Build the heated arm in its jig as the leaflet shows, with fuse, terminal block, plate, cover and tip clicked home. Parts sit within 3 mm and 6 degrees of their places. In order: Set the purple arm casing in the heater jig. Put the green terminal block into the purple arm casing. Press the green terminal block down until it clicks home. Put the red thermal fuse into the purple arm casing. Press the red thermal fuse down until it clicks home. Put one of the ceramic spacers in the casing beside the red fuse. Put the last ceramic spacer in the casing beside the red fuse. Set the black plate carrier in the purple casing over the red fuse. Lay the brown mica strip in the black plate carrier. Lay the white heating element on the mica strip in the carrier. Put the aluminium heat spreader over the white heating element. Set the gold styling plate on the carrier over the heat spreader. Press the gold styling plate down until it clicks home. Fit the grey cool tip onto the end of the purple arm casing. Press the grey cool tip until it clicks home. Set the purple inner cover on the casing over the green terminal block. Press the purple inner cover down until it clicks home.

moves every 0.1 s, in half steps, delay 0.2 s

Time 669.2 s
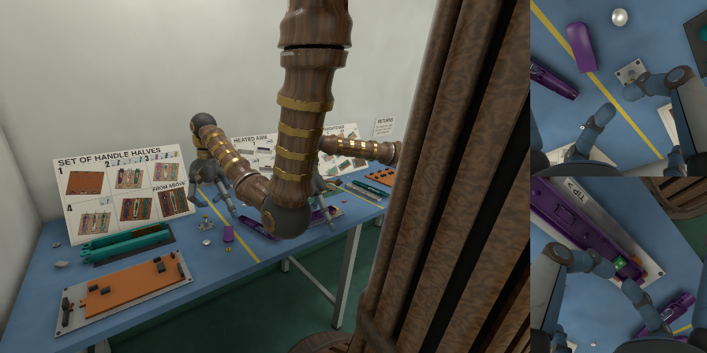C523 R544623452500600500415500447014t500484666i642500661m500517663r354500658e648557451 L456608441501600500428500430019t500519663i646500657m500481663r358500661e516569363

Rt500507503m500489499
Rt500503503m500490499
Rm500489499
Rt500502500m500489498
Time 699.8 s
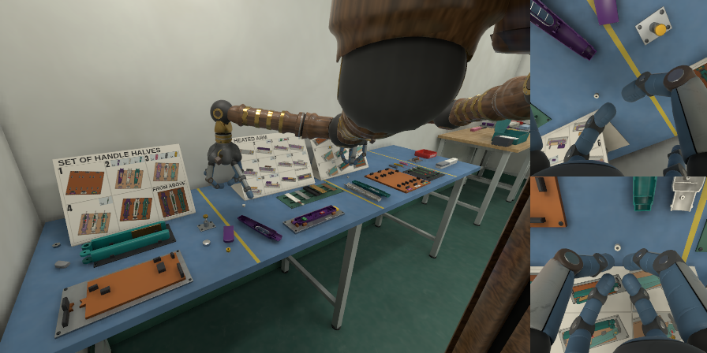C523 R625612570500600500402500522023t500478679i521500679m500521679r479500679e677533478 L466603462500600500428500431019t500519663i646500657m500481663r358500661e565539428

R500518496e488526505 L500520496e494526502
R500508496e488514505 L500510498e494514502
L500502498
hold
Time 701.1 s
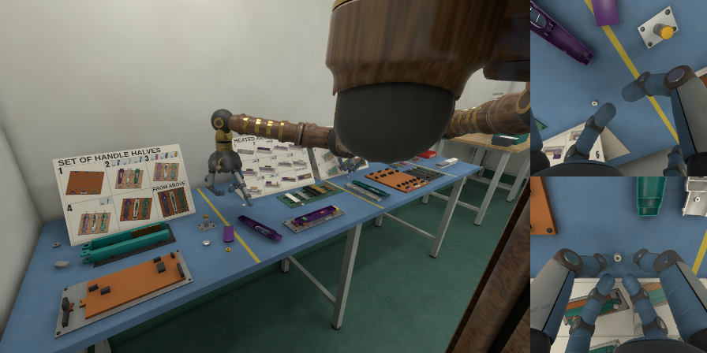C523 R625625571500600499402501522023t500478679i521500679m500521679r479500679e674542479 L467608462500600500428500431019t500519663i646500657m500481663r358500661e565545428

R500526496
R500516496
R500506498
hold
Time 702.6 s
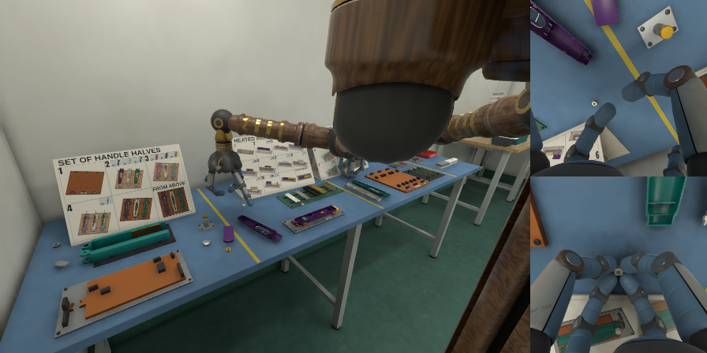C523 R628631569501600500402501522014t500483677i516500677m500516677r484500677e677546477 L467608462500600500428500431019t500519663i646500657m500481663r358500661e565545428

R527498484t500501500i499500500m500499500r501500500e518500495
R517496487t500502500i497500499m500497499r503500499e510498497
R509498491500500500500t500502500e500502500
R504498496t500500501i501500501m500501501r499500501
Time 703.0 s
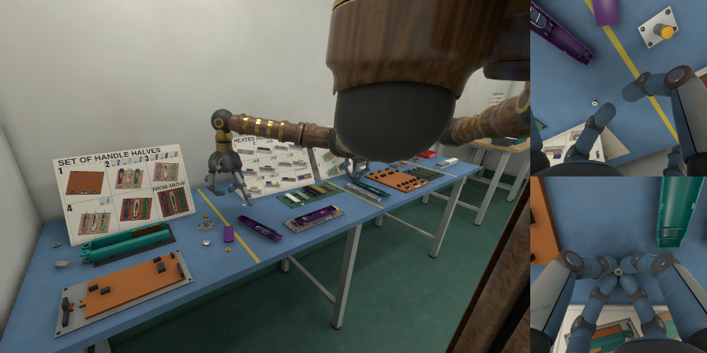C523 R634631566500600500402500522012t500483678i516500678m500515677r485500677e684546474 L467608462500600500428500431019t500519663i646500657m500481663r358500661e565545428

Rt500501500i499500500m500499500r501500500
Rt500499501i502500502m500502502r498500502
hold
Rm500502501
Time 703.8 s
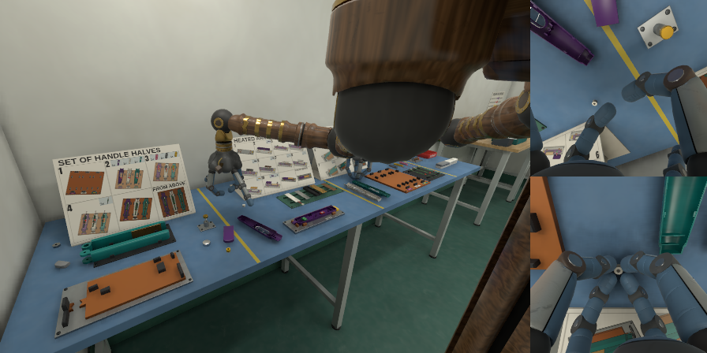C523 R635631566500600500402500522020t500480678i520500678m500519678r481500678e684547474 L467608462500600500428500431019t500519663i646500657m500481663r358500661e565545428

R500476498
R500460498
R498450496
R498448496
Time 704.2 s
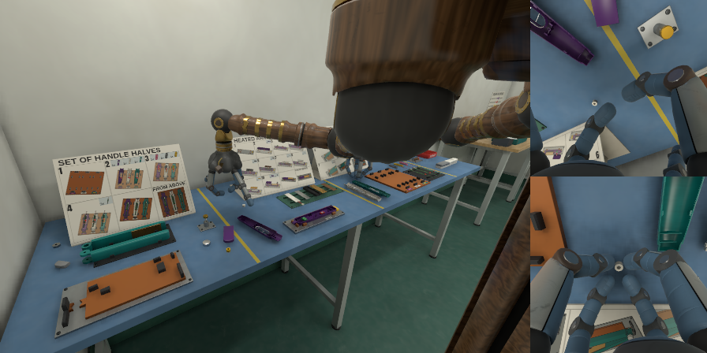C523 R635626566500600500402500522023t500479679i522500679m500521678r478500678e686545474 L467608462500600500428500431019t500519663i646500657m500481663r358500661e565545428

R500454496
R500468498
R500482498
hold
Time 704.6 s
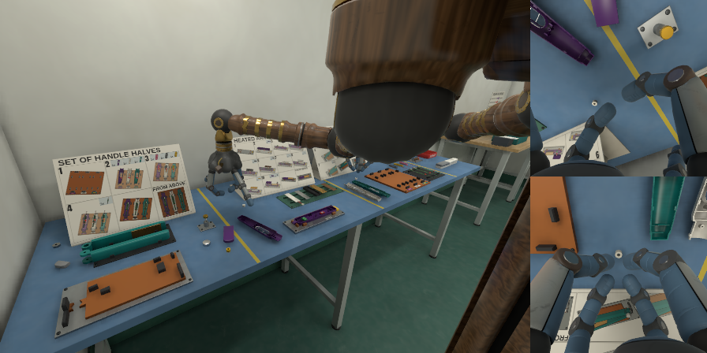C523 R635617566500600500403500522023t500479679i522500679m500521678r478500678e688542475 L467608462500600500428500431019t500519663i646500657m500481663r358500661e565545428

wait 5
R500496498
hold
hold
hold
R498492496
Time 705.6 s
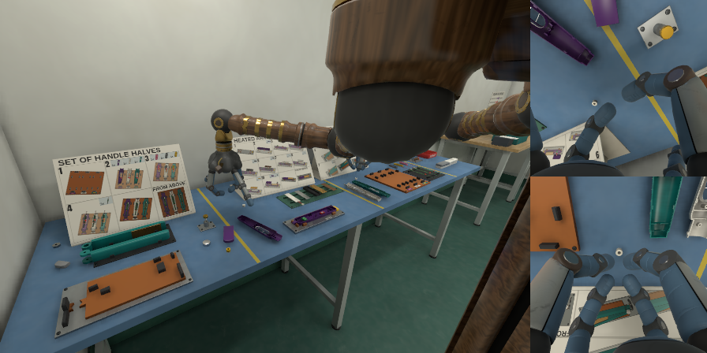C523 R635616566500600500402500522023t500479679i522500679m500521678r478500678e687541475 L467608462500600500428500431019t500519663i646500657m500481663r358500661e565545428

R498484496
R500474498500502500500e496482504
R500470498500506502500
R500476498500510500500
R500486496500510500500
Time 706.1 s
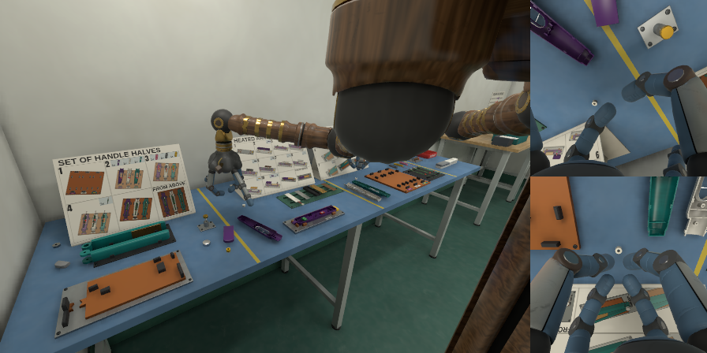C523 R635612566500600500403500523023t500479679i522500679m500521678r478500678e689538475 L467608462500600500428500431019t500519663i646500657m500481663r358500661e565545428

hold
R500496496500502500500
hold
hold
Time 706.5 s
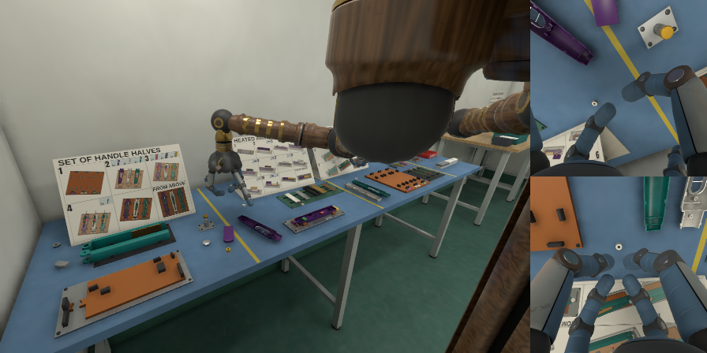C523 R635610566500600500404500529023t500479679i522500679m500521678r478500678e689538475 L467608462500600500428500431019t500519663i646500657m500481663r358500661e565545428

Rt500496502i506500502m500504502r494500503
Rt500475508i533500507m500526508r468500509
Rt500444508i572500505m500557508r419500503
Rt500424500i607500482m500575500r397500484
Rt500439492i588500474m500563492r414500473
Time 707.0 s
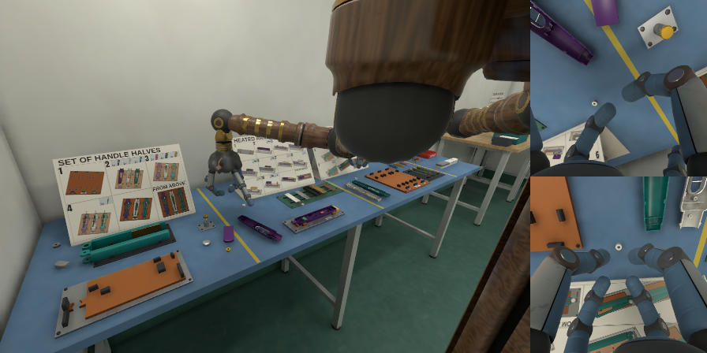C523 R635610566500600500404500529076t500451687i554500687m500546686r445500688e689538475 L467608462500600500428500431019t500519663i646500657m500481663r358500661e565545428

Rt500465491m500537491r456500479
Ri519500487r484500489
Ri509500492r489500492
Rt500500499
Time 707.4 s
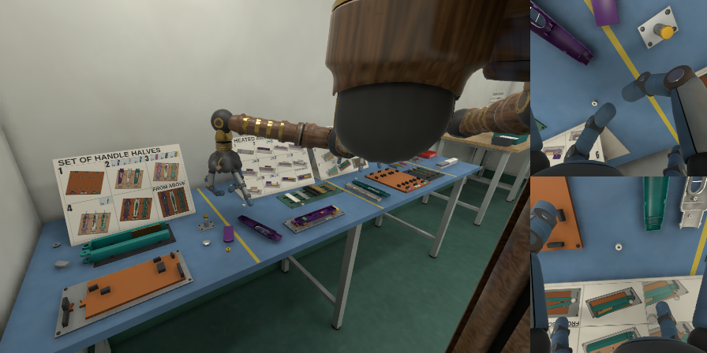C523 R635610566500600500404500529195t500390679i641500662m500608679r363500664e689538475 L467608462500600500428500431019t500519663i646500657m500481663r358500661e565545428

Rt500501500m500501500r494500495
R498492498t500510500m500494500 L497500492
R498484498t500514500m500488500 L493502485
R500468496m500489500 L486504471
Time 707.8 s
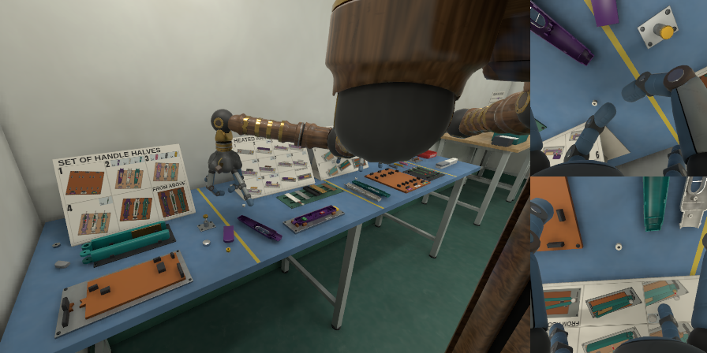C523 R635610566500600500404500529195t500392679i640500662m500608679r356500660e689538475 L466608462500600500428500431019t500519663i646500657m500481663r358500661e565545428

R500450496500502500500t500508500m500489500 L478506454
R500446496500512500500t500505500m500489500 L469510434
R498456496500530500500t500505500m500489500 L459516417e472518498
R498472496500546500500t500506500m500489500 L451516410e464516501
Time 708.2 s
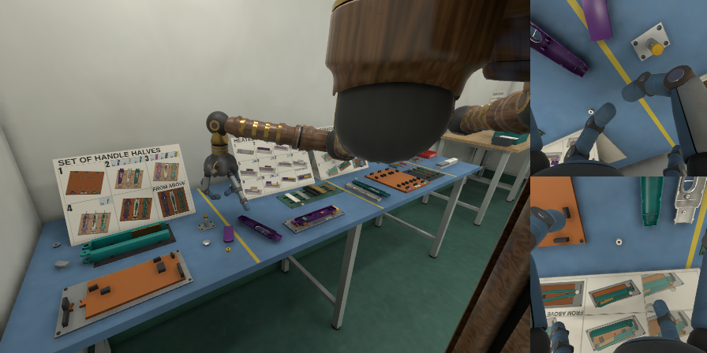C523 R635600566500600500407500536163t500407679i640500663m500590679r357500660e690534476 L461610450500600500428500431019t500519663i646500657m500481663r358500661e563548428

R498486496500558500500t500507500m500489500 L445512410e452516502
R498500498500560500500t500508500m500489500 L435506417
R498510498500550500500t500508500m500489500e486506503 L424500426
R500530496500534498500t500508500m500488500 L415492439
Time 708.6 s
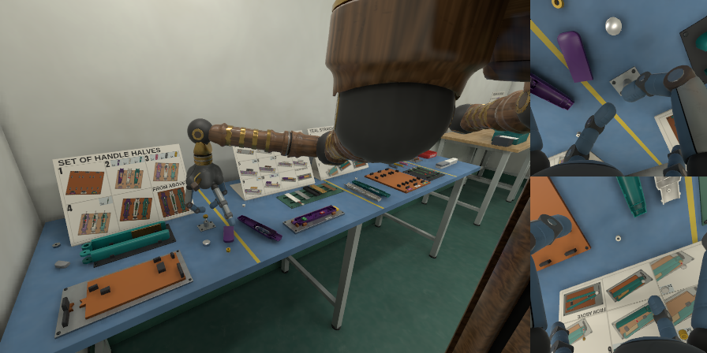C523 R635598566500600500427500568144t500415679i640500663m500579679r357500660e689534476 L450612434500600500428500431019t500519663i646500657m500481663r358500661e553551428

R500552496500518500500t500508500m500488500 L410484451e408492505
R500564496t500508500m500488500 L417482461e414486503
R500564498t500508500m500488500 L429484470e428488500
R500552496t500509500m500488500 L448488478
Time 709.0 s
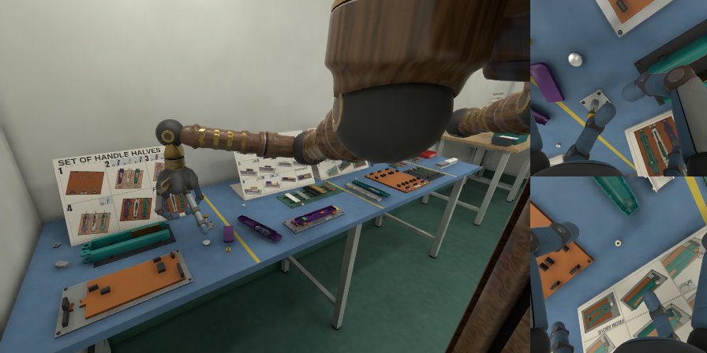C523 R635608566500600500439500579120t500425679i640500663m500564679r357500660e688539475 L431610423501600500428500431019t500519663i646500657m500481663r358500661e533550429

R500534496t500511500m500487500 L467492485
R500514496t500512500m500487498 L481494491
R500504496t500512500m500487493
Rt500512500m500488489
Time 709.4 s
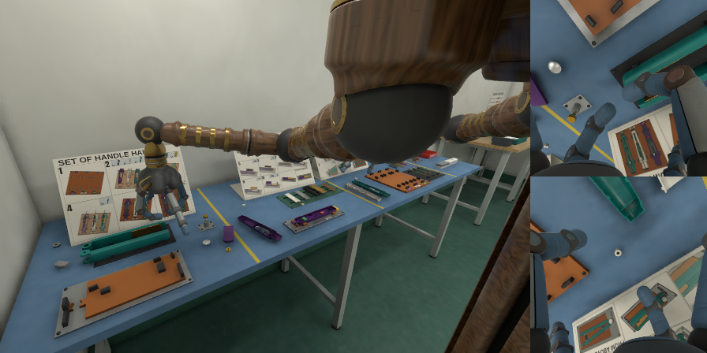C523 R635617566500600500439500579092t500438679i640500663m500549679r357500660e687544474 L422608420500600500428500431019t500519663i646500657m500481663r358500661e525549429

Rt500512500m500489486
Rt500512495m500489491
Rt500512490m500489495
Rt500511488m500489499
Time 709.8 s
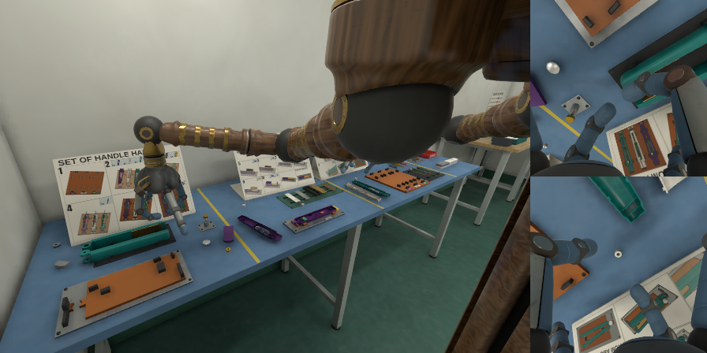C523 R635617566500600500439500579057t500456676i640500663m500532664r357500660e687544474 L422608420500600500428500431019t500519663i646500657m500481663r358500661e525549429

Rt500511489m500489499
Rt500511493m500494499
Rt500508497m500495500
Rt500505499m500498500
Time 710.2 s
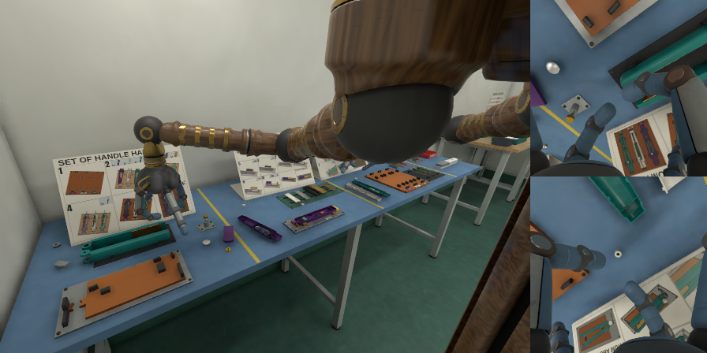C523 R635617566500600500439500579033t500469664i640500663m500522663r357500660e687544474 L422608420500600500428500431019t500519663i646500657m500481663r358500661e525549429

Rt500504500
Rt500504500
Rt500506500
Rt500505500
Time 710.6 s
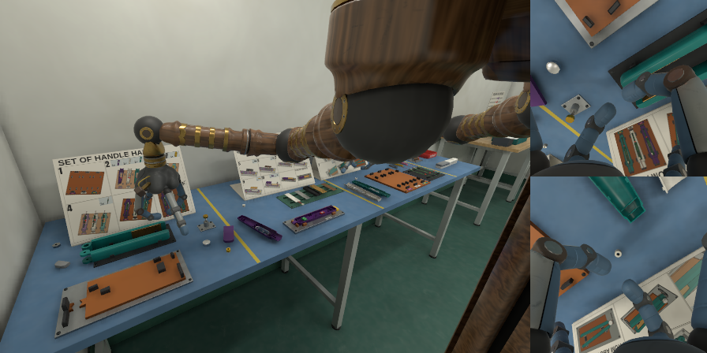C523 R635617566500600500439500579025t500475663i640500663m500520663r357500660e687544474 L422608420500600500428500431019t500519663i646500657m500481663r358500661e525549429

Rt500504497i504500496m500492495r498500498
Rt500501499i506500495m500498499r497500497
Rt500501501i505500496m500501501r495500496
hold
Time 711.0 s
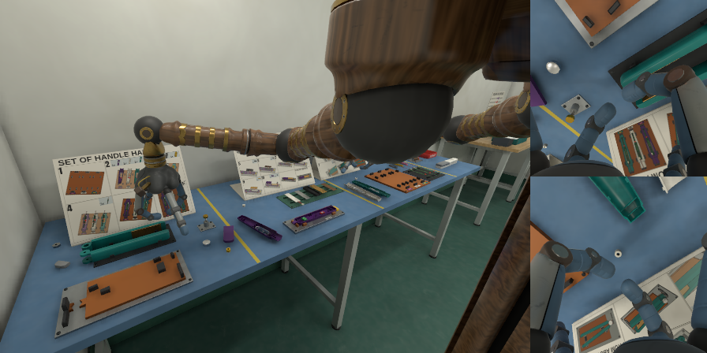C523 R635617566500600500439500579015t500481661i640500663m500516661r358500661e687544474 L422608420500600500428500431019t500519663i646500657m500481663r358500661e525549429

Rt500500501i503500497r497500497
hold
hold
R500506498
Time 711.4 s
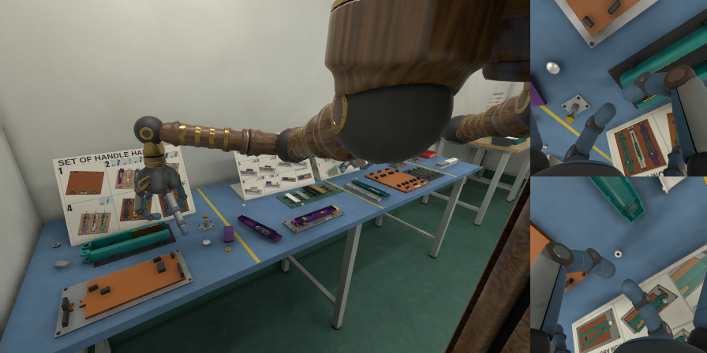C523 R635617566500600500439500579019t500481663i645500658m500519663r354500657e687544474 L422608420500600500428500431019t500519663i646500657m500481663r358500661e525549429

R500520498
R498540496
R498554496
R498554496e476520500
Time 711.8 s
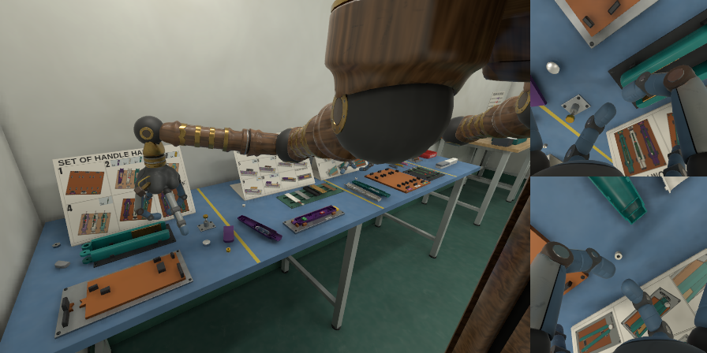C523 R635624566500600500439500579019t500481663i646500657m500519663r354500657e686546474 L422608420500600500428500431019t500519663i646500657m500481663r358500661e525549429

R500542498e478512502
R500528496e484508501
R500516496
R500504498
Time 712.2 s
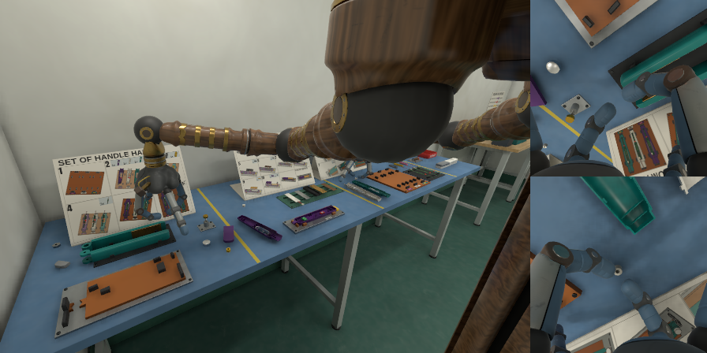C523 R635633566500600500439500579019t500481663i646500657m500519663r354500657e683550473 L422608420500600500428500431019t500519663i646500657m500481663r358500661e525549429

hold
hold
Rt500503500m500497500
R500498496t500505500m500495500
Rt500505500m500495500
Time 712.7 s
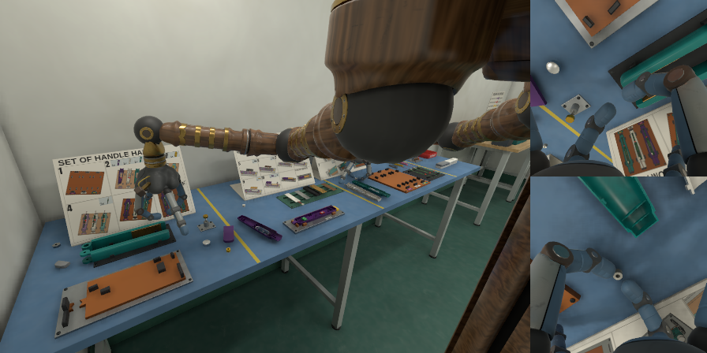C523 R635634566500600500439500579018t500481663i646500657m500519663r354500657e683550473 L422608420500600500428500431019t500519663i646500657m500481663r358500661e525549429

Rt500505500m500495500
Rt500505500m500495500
Rt500503500m500497500
Rt500501498i498500502m500496497r502500501
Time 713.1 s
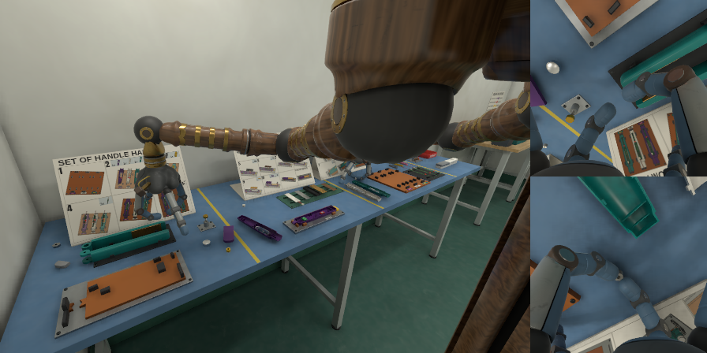C523 R635634566500600500439500579007t500487664i646500657m500513664r354500657e683550473 L422608420500600500428500431019t500519663i646500657m500481663r358500661e525549429

Rt500502496i493500506m500494494r507500506
Rt500502497i493500506r508500506
Rt500504498i492500506m500495497r508500506
Ri492500506r508500506
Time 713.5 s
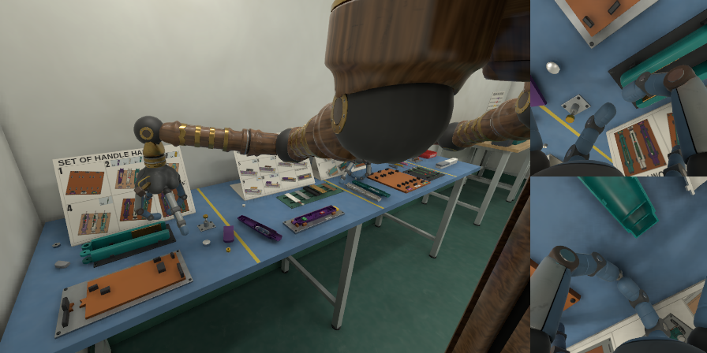C523 R635634566500600500439500579005t500487662i641500662m500512662r360500662e683550473 L422608420500600500428500431019t500519663i646500657m500481663r358500661e525549429

Ri492500506r508500505
Ri492500505r508500505
Rt500503498i495500503m500496497r505500503
Rt500501499i501500499m500498499r499500499
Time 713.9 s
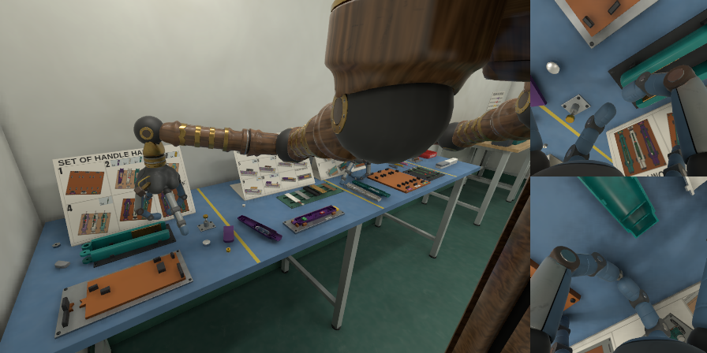C523 R635634566500600500439500579005t500488663i632500669m500512663r369500668e683550473 L422608420500600500428500431019t500519663i646500657m500481663r358500661e525549429

Rt500499500i504500498m500501500r497500498
Rt500498500m500502500
Rt500497500i502500498m500503500r497500498
Rt500497500m500503500r498500499
Rt500495500i503500498m500505500r496500498
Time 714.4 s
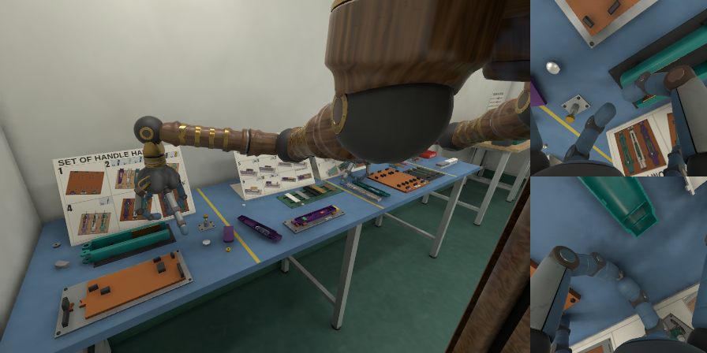C523 R635634566500600500439500579008t500486663i635500667m500514663r367500667e683550473 L422608420500600500428500431019t500519663i646500657m500481663r358500661e525549429

Ri507500495r493500496
Ri508500494r492500494
Ri507500494r493500494
hold
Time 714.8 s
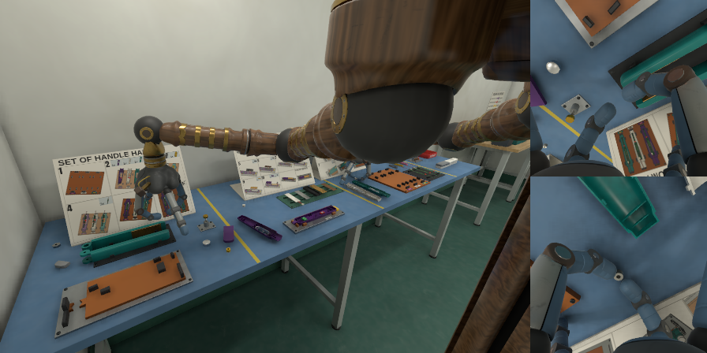C523 R635634566500600500439500579018t500481663i640500663m500518663r359500662e683550473 L422608420500600500428500431019t500519663i646500657m500481663r358500661e525549429

Ri503500497r497500497
R500498498i502500498
Rr497500497
R498498496r497500497
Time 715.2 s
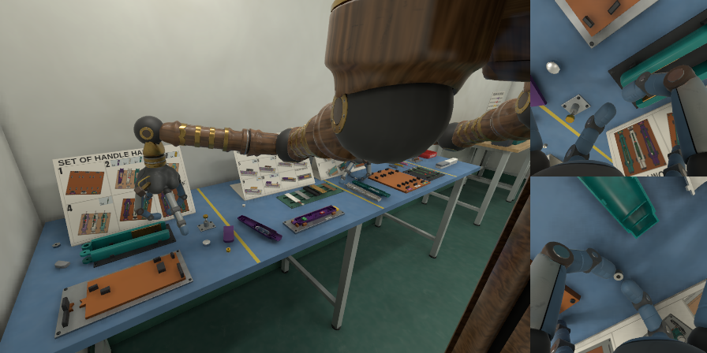C523 R635634566500600500439500579018t500481663i645500658m500519663r361500664e683550473 L422608420500600500428500431019t500519663i646500657m500481663r358500661e525549429

hold
hold
Rt500503500m500497500r491500492
Rt500505500m500495500
Rt500505500m500495500
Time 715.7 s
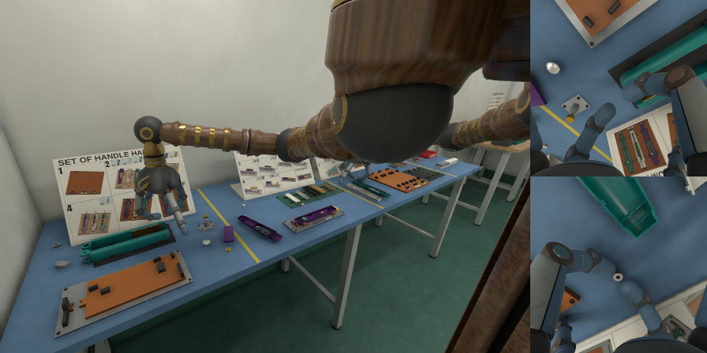C523 R635634566500600500439500579016t500482663i645500658m500518663r361500664e683550473 L422608420500600500428500431019t500519663i646500657m500481663r358500661e525549429

Rt500505500m500495500
Rt500505500m500495500
Rt500500499m500499499
Rt500502497i498500502m500496496r497500498
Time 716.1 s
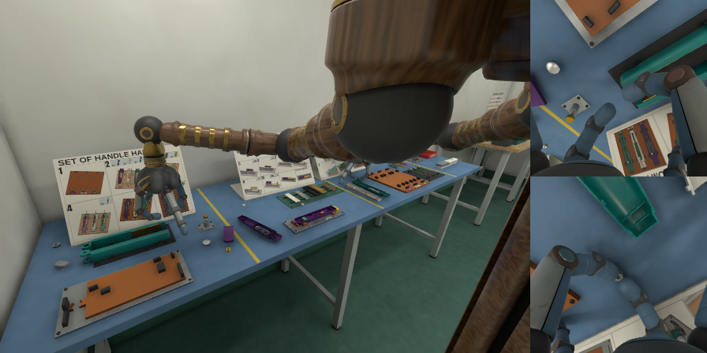C523 R635634566500600500439500579006t500488664i645500658m500513664r358500661e683550473 L422608420500600500428500431019t500519663i646500657m500481663r358500661e525549429

Ri493500506m500494495r502500501
Ri492500506m500496497r505500504
Ri492500506r508500506
Ri492500506r508500506
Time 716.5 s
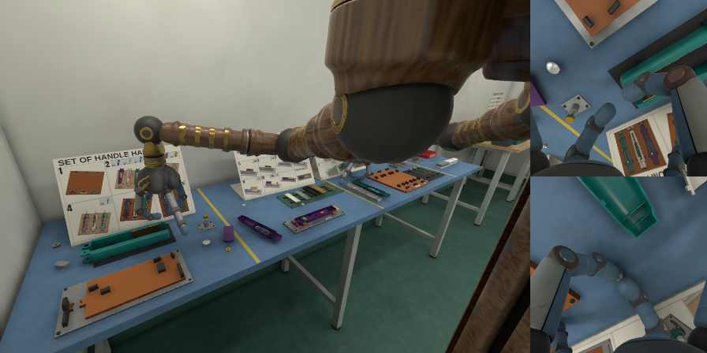C523 R635634566500600500439500579006t500487662i638500663m500512662r361500663e683550473 L422608420500600500428500431019t500519663i646500657m500481663r358500661e525549429

Ri492500505r508500506
Ri492500505r508500505
Ri492500505
R500492498
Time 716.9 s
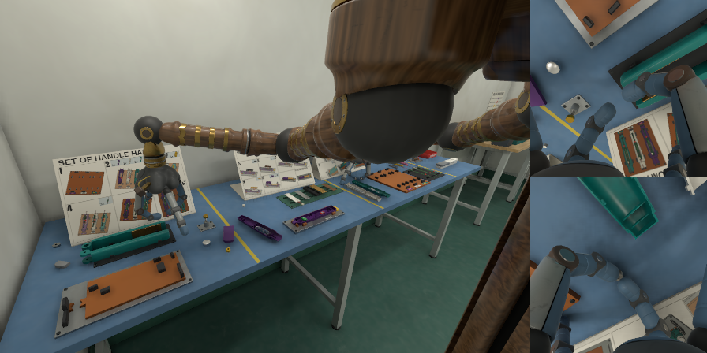C523 R635634566500600500439500579006t500487662i631500668m500512662r367500668e683550473 L422608420500600500428500431019t500519663i646500657m500481663r358500661e525549429

R500484496i493500504r507500504
R500466496i492500504r507500504
R500446496r506500503
R500426496
